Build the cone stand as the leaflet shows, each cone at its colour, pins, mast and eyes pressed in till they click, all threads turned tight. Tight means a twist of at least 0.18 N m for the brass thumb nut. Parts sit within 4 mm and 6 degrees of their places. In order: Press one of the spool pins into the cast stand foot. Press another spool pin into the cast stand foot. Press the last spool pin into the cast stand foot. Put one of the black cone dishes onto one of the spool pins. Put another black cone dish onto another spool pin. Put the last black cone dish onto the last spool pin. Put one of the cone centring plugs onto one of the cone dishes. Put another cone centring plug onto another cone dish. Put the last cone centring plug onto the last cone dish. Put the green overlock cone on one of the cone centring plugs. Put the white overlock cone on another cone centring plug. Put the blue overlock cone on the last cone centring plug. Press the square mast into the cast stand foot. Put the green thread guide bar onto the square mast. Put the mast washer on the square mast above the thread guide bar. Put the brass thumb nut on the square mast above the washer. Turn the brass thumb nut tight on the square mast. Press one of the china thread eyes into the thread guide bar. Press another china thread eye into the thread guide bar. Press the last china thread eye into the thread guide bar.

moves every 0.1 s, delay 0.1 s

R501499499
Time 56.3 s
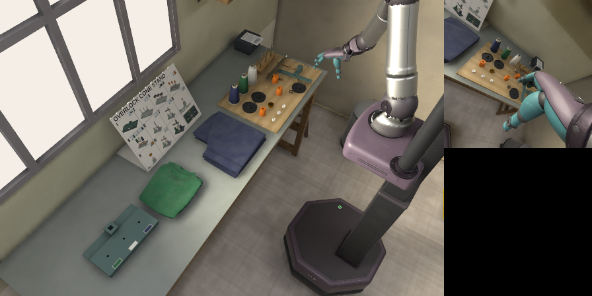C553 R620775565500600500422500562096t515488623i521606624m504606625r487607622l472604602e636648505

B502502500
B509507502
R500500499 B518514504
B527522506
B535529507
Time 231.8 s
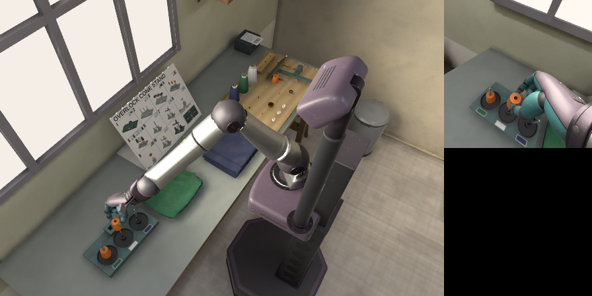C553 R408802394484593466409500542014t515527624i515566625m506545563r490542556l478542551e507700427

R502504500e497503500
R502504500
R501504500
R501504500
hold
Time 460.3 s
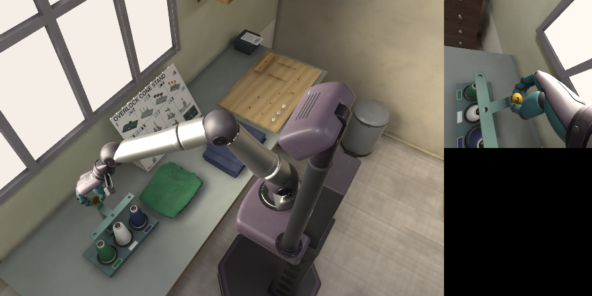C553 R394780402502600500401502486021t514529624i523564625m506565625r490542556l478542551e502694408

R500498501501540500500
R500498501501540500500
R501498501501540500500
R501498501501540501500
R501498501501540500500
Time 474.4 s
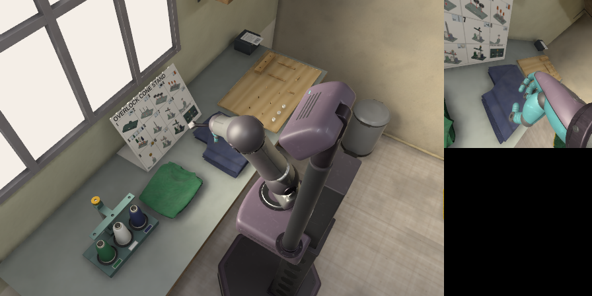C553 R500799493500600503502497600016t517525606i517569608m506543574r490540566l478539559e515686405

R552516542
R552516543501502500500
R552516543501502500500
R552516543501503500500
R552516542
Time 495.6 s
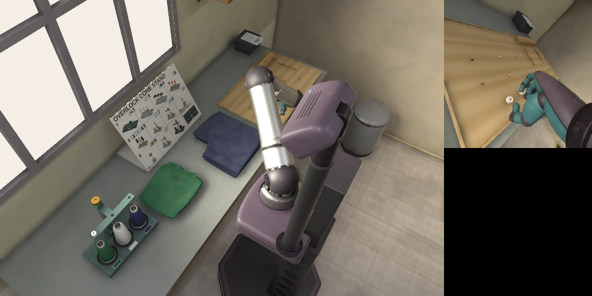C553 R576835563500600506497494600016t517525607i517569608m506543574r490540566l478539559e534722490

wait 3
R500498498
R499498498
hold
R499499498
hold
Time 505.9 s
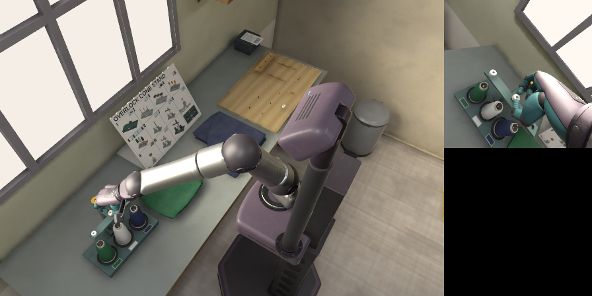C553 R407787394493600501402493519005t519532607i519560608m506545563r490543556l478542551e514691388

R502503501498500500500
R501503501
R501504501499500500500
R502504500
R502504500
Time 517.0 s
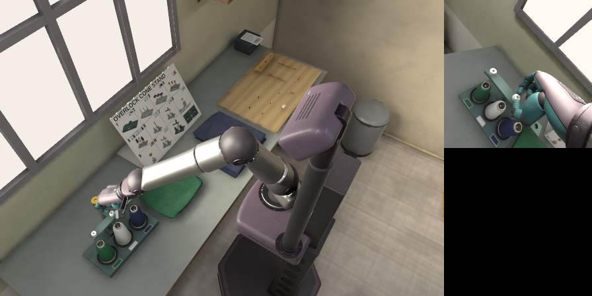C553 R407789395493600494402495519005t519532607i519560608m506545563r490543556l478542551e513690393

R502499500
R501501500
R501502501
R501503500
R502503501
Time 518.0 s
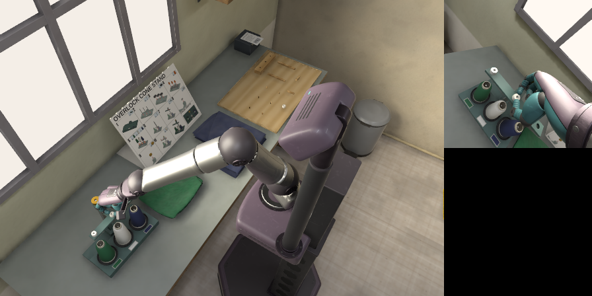C553 R407790394493600494402494519005t519532606i519560608m506545563r490543556l478542551e512691393

hold
R501503501
hold
hold
R501499501
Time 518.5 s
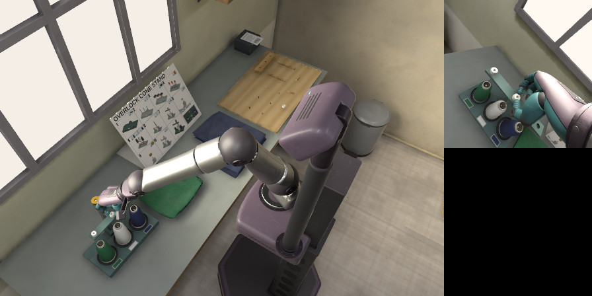C553 R407790394493600494402494519005t519532606i519560608m506545563r490543556l478542551e512691393

hold
hold
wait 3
R501500500
R500501500
R500501500501500501500
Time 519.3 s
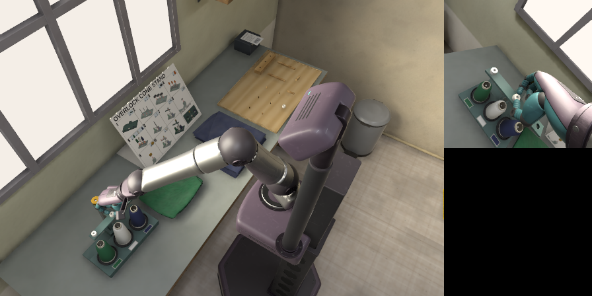C553 R407790394493600494402495519005t518532606i519560608m506545563r490543556l478542551e512691393

hold
hold
R500501501500500500500
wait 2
Ri501490495
R501502501t501513493i502485491l500500501
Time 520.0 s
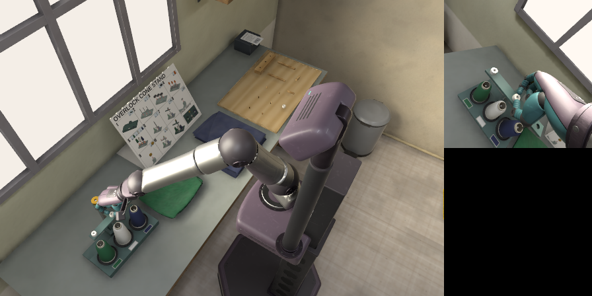C553 R407790394493600495402494519005t518532606i519560608m506545563r490543556l478542551e512691392

R501504501t502517491i503482488
R502505501
R502507501l501500500
R502508501
R502510501
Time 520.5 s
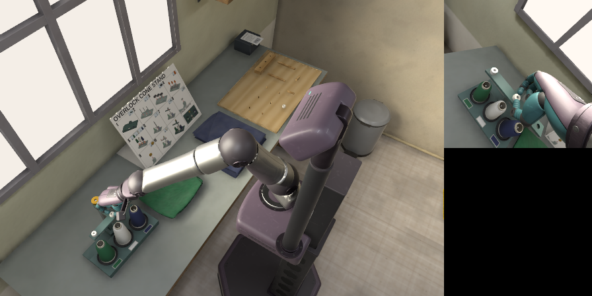C553 R407790394492600495402493519005t519532606i518560608m506545563r490543556l478542551e512691392

R502510501
R502510501
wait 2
R501508501
R501506501
R501505501
hold
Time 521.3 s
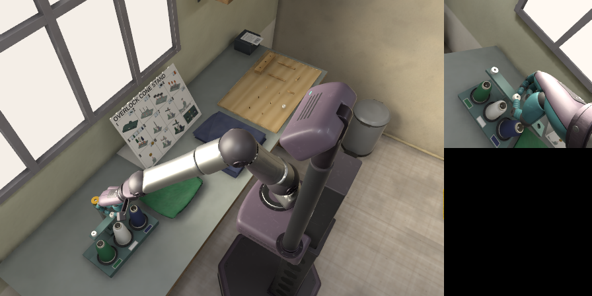C553 R407790394492600495402494519005t519532606i518560607m506545563r490543556l478542551e512691392

hold
R501505501t500512494i502488494
R501504501t500503499i501497499
Rt500498500i500501500
R501502501t500495502i500504500
R501496501t499493500i499508500m500500501r500499501l500500501
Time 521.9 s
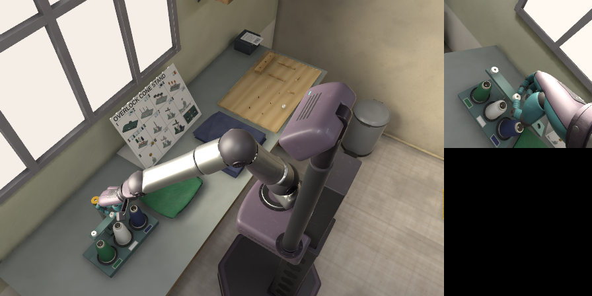C553 R407791394493600495402494519008t519530606i518561607m506545563r490543556l478542551e512691392

R503487502t498492500i498509500m500499505r500498503
R508482507500501500500t498496500i499505500m500498507r500499503l501498505
R516482514500503500500t499500500i500501500m500499507r500499506l500499503
R526488525500505500500m500500506r500499505l500499502
R534494533500506500500t500501500r500500504l501498503
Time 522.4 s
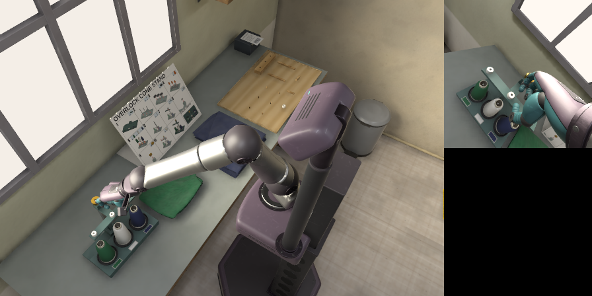C553 R411786398493600495403494522016t517525606i517569607m506543572r490541562l478540555e517688394

R541501542500507500500r500500502
R546506545500508500500m500500501r500500502l501499503
R548508548501510500500
R549510548501511500500r500499501
R549510549501511500500l500501501
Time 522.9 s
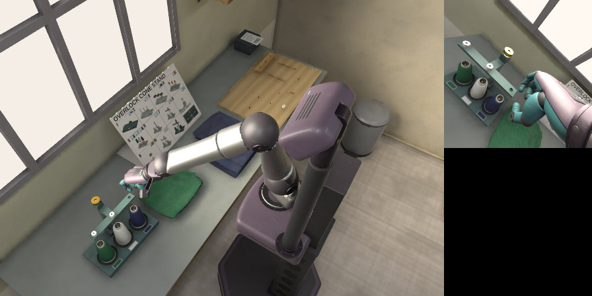C553 R430788418492600497406494534015t517525606i517569607m506543574r490541565l479538559e528682399

R549511549500512500500
R549510549500512499500
R549511548500513499500
R548511549501513499500
R548511549501514500500
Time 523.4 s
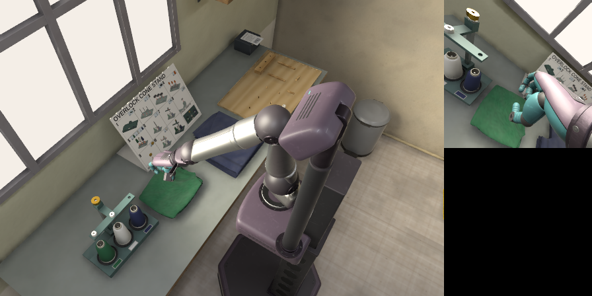C553 R450792439492600498414494551015t517525606i517569607m506543574r490540566l479539560e536680403

R548510549501515500500
R549511549501515500500
R549511549501515499500
R549511549501515499500
R548511549501516499500
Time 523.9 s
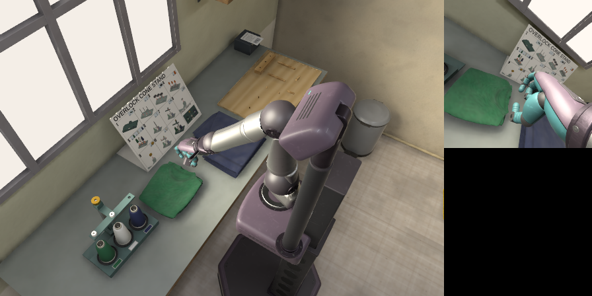C553 R471797460492600501427494568015t517525606i517569607m506543574r490540566l479539560e539679407

R548511549501516499500
R548511549500516499500
R548511549500516500500
R548511549501516500500
R549511549501517499500
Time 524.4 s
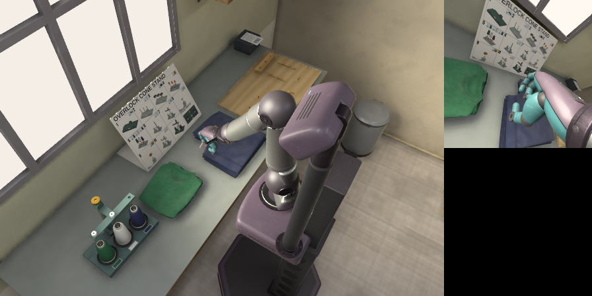C553 R491802480493600503445494583015t517525606i517569607m506543574r490540566l479539560e537678416

R549511549501517499500
R549511550501517499500
R549511550501516499500
R549510550500516499500
R549510549500516500500
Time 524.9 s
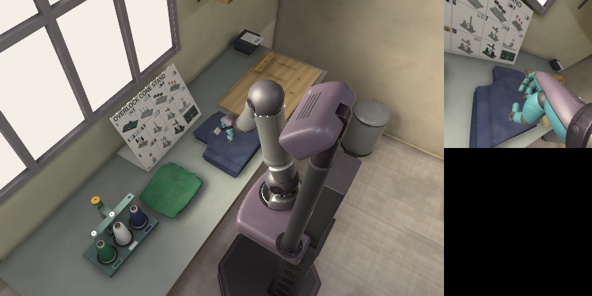C553 R514807504496600505469494595015t517525606i517569607m506543574r490540566l479539560e530681430

R549510549501516500500e488513539
R549511548501516499500e488515540
R548510548501516499500e492516541
R548510548500515499500e498516542
R548510548501515500500e503517542
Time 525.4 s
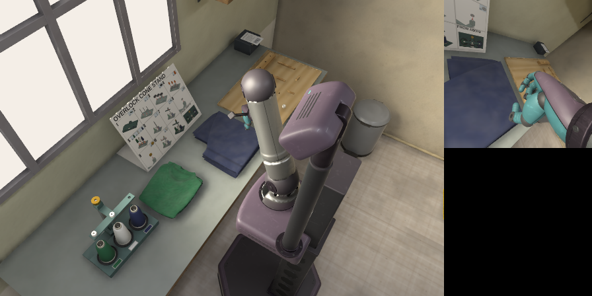C553 R532811523497600506490494599015t517525606i517569607m506543574r490540566l479539560e528687447

R549510548501514499500e507518542
R549510548501514499500e512518541
R549510548500513499500e517519540
R548510548500513500500e521520538
R548510548501513500500e526520536
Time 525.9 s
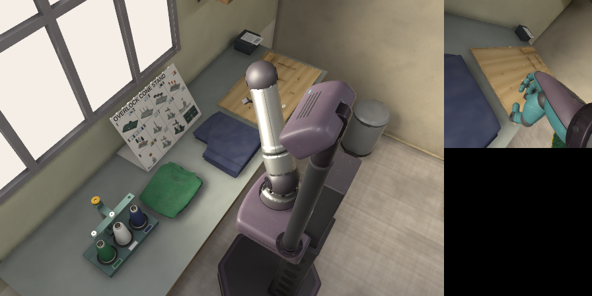C553 R555816546499600506512494599015t517525606i517569607m506543574r490540566l479539560e534695465

R548510548501512499500e531521534
R548511547501511499500e536522533
R547514547500511499500
R545519544501510500500
R541524540501509500500
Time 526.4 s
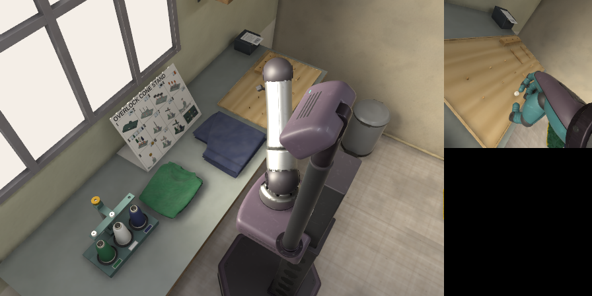C553 R573822564501600506527494596015t517525606i517569607m506543574r490540566l479539560e551705480

R532528531501507500500
R522530522501505499500
R512526512501504499500
R505520506
R501510502
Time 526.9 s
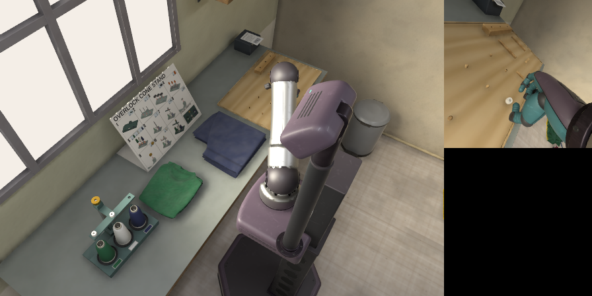C553 R582834574502600507534493594015t517525606i517569607m506543574r490540566l479539560e554717490

R501504500
R500500499500500500500
hold
hold
hold
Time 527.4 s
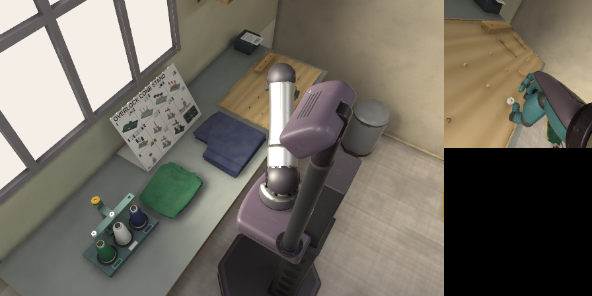C553 R583835574502600507535493594015t517525606i517569607m506543574r490540566l479539560e553719490

hold
hold
R500500498
R499500497
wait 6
R500506499
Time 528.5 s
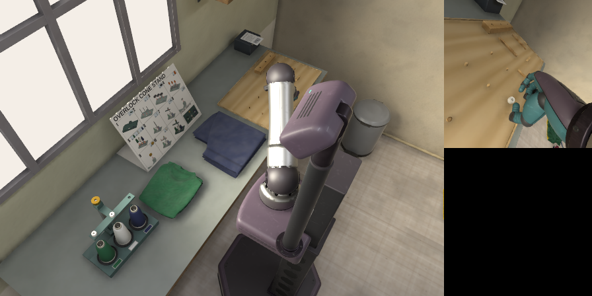C553 R582835574502600507535493594015t517525606i517569607m506543574r490540566l479539560e553719490

R500512500
R500517499
R500515500
R500511498
R500507499
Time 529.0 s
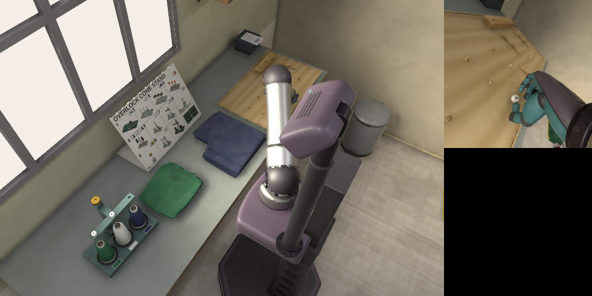C553 R582841574502600507534493594015t517525606i517569607m506543574r490540566l479539560e550724493

hold
R501502499
hold
hold
hold
Rt500505500i500495500
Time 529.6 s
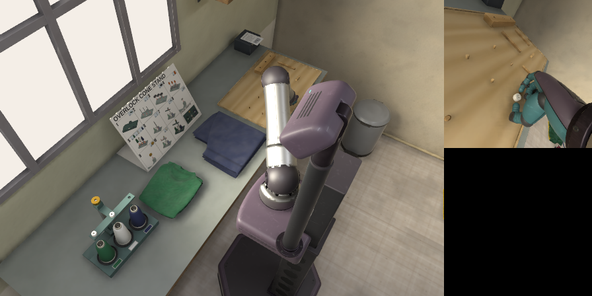C553 R582843574502600507535493594015t517525606i517569607m506543574r490540566l479539560e549725494

hold
Ri500495500
Ri500495500
Rt500501500i500495500
Rt500502500i500495500
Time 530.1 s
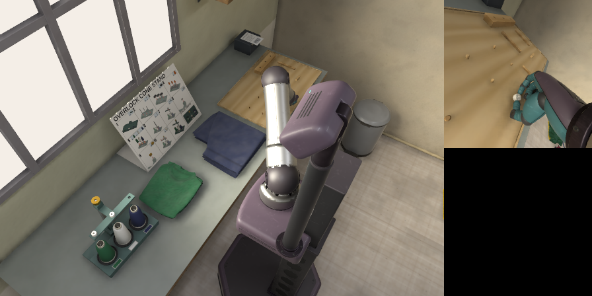C553 R582842574502600507535493594007t517530606i518561608m506543574r490540566l479539560e549725494

Rt500503500i500498500
Rt500500499i500499499
Rt501503498i501495497m500500498r500501498l500500498
Rt501506497i501492496m500500497r500500497
R500498499t501508496m500500497r500500497l501500497
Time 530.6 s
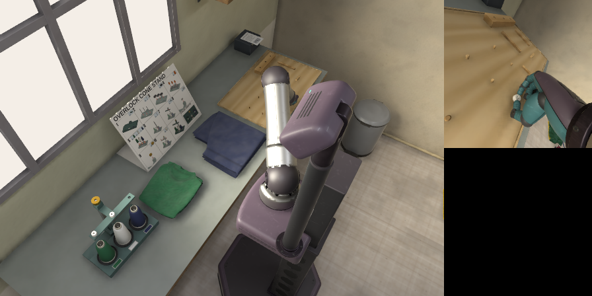C553 R582842574502600507535493594005t518532606i518560608m506543571r490540564l478539558e549725494

R499492499t501508496i502491496m500500497r500500497
R499483498m500500497r500500497l501501498
R494471493501498500500i502490495m500500497r500500497l501501498
R488464486500496500500t500508496m500500497r500500497l500500498
R477462475500494500500m500500497l500500498
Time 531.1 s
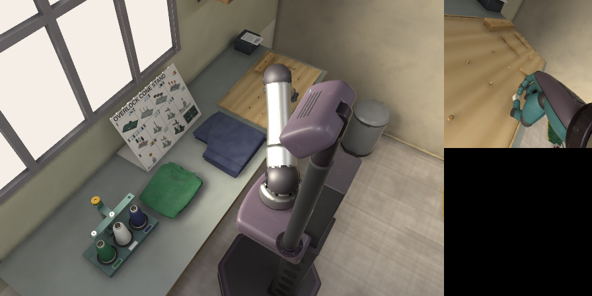C553 R580833572502600507532493594004t518532607i518560608m506543567r490540559l479540554e550718490

R467464466500493500500m500500497r500501497l500500498e475462470
R459470457500492500500
R454475454500491500500m500501498l500501498
R453481451499490500500
R452484451499490500500m500501499r500501499
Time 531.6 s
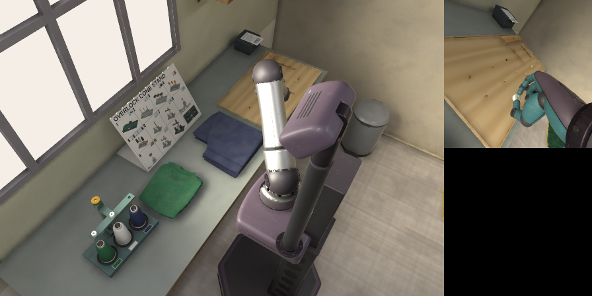C553 R564822556502600508521492597005t518532607i518560608m506544564r490541557l478541552e536703476

R452485450499489500500
R451486450500488500500
R452486450500488500500m500501499r499502499l500501500e473480457
R452486450500487500500e478481456
R452486451499487500500e484480454
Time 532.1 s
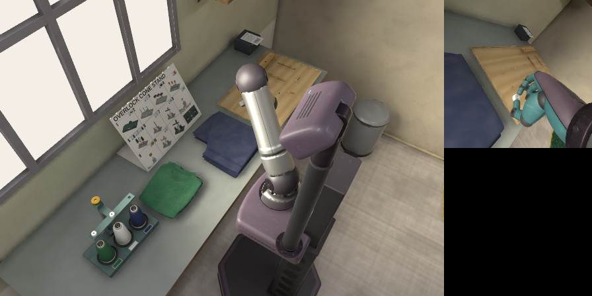C553 R541815533501600508502492600005t518532607i518560608m506545562r490543556l478542551e522694458

R452486451499486500500
R452486451499486500500
R452486451500486500500
R453486451500486500500
R453486451499486500500
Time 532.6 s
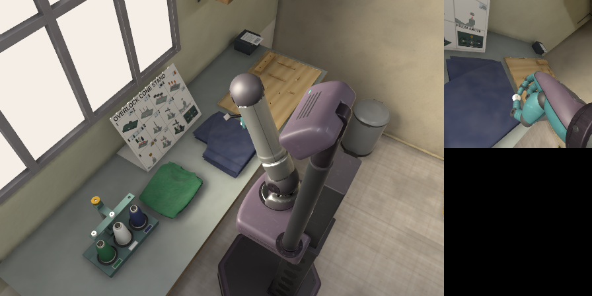C553 R522810514500600508484492598005t518532607i518560608m506545562r490543556l478542551e519686437

R453486451499485500500
R452486451499485500500
R452486451499485500500
R452485451499485500500
R452485451500485501500
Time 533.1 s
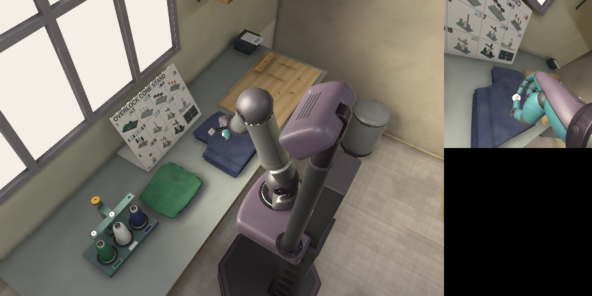C553 R501804493499600507463493593005t518532607i518560608m506545562r490543556l478542551e525681417

R452486451500485501500
R452486450500485501500
R452486450499485500500
R452485451499485500500
R452485451499485500500
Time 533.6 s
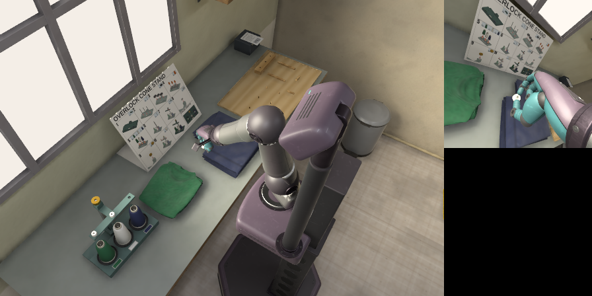C553 R478797470497600506442493581005t518532607i518560608m506545562r490543556l478542551e531681400

R452485452500486500500
R452486451500486500500
R452486452500487500500
R452485452499487500500e505502491
R453485452499488501500e502502494
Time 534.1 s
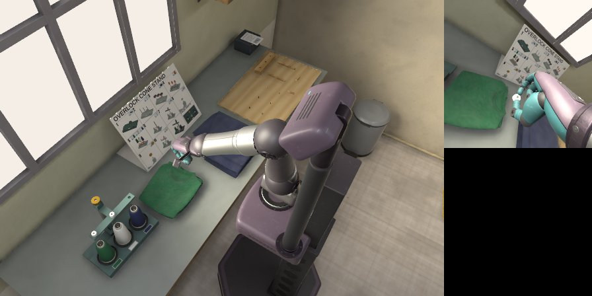C553 R459792451496600506428493569005t518532607i518560608m506545562r490543556l478542551e534683391

R453485452499488501500
R453485452500489500500
R453485452500489500500
R453486452500490500500
R453487453499490501500
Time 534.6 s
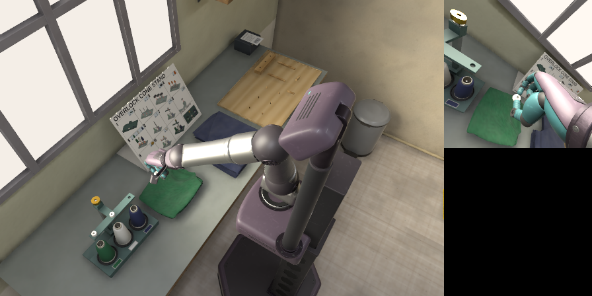C553 R438785430496600505417493556005t518532607i518560608m506545562r490543556l478542551e532684388

R456490455499492500500
R459493459499493500500
R468500467500495500500
R476505475500496501500
R486509485500497501500
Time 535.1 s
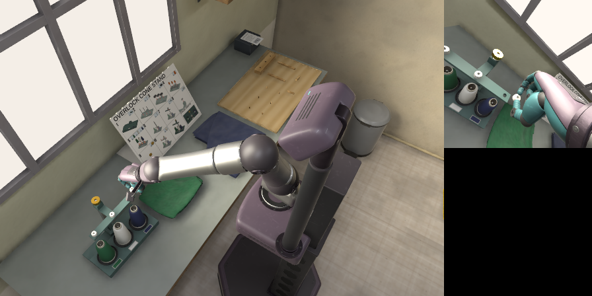C553 R421784413496600505412494548005t518532607i518560608m506545562r490543556l478542551e524689383

R494508493
R499505498
hold
hold
hold
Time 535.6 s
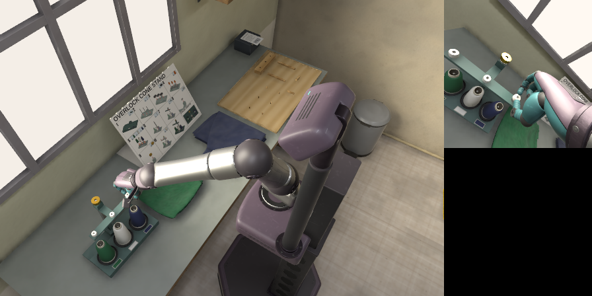C553 R419786411495600504412493546005t518532607i518560608m506545562r490543556l478542551e521690382

hold
hold
R502499502
hold
R502499502
R502499501
R502499501
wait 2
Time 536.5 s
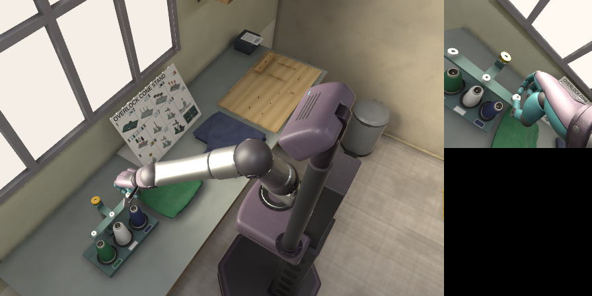C553 R419786412495600504412493546005t518532607i518560608m506545562r490543556l478542551e522690383

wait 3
R501500501
R501501501499500500500
R500502501498500500500
R500503501
R500504502
R501504501
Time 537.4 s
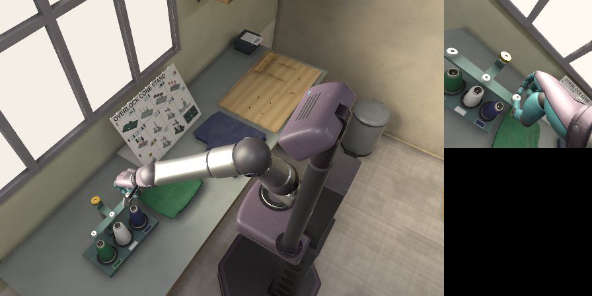C553 R419787412495600503412494546005t518532607i518560608m506545562r490543556l478542551e520690384

R502504501
R502504500
R502504500
R501504500
R501503500
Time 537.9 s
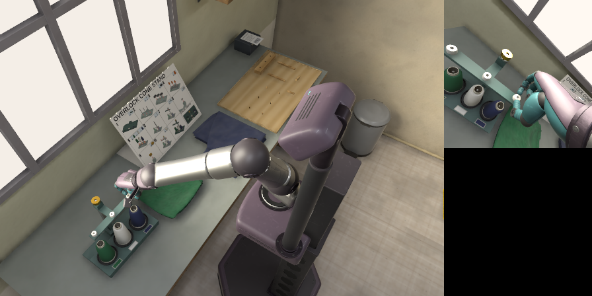C553 R419790412495600503412494547005t518532607i518560608m506545562r490543556l478542551e519691383

Rt499508496
hold
hold
R501500501
Rt500510495i502488493m500500501
